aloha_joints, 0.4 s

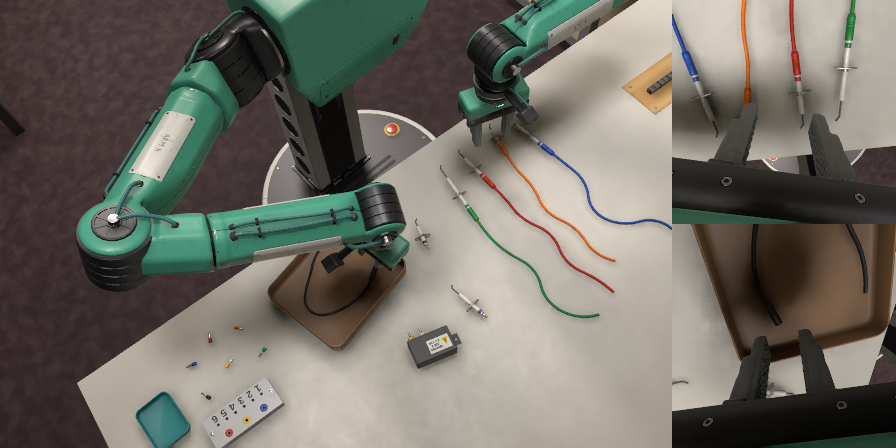R joints 117 53 -122 125 106 -78 144, 428 -245 886, -17 -3 -99, -97 -18 17, 26. L joints 96 32 -90 129 92 -88 77, 407 67 920, 7 -3 -100, -36 -93 0, 46. Torso joints 535. Camera 859 -491 1983, -42 19 -89, 63 77 -13
[1.675, 0.552, -1.568, 2.257, 1.602, -1.540, 1.336, 0.42, 2.040, 0.917, -2.132, 2.188, 1.848, -1.361, 2.521, 0.24, 0.535]

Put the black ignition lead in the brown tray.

[1.673, 0.552, -1.570, 2.257, 1.600, -1.539, 1.336, 0.42, 2.125, 0.925, -2.072, 2.169, 1.960, -1.457, 2.498, 0.24, 0.536]
